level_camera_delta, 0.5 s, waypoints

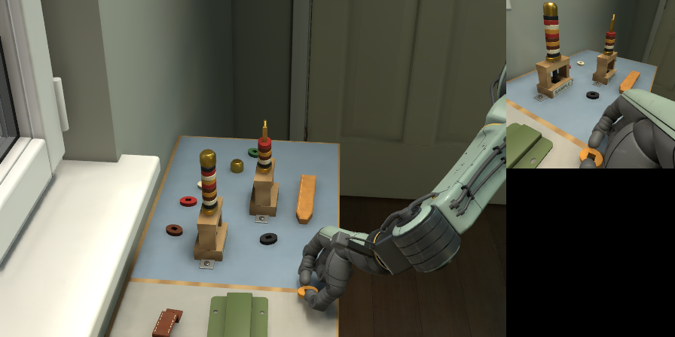R 82 799 879, -49 87 -6, -12 1 99, 8, tips 23 36 129, 24 72 131, 8 52 82, -13 48 73. Camera 813, 0 54 84, 100 0 0

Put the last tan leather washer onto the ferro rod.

R441408523495461517492t500509496i501491496m500501494r500502495
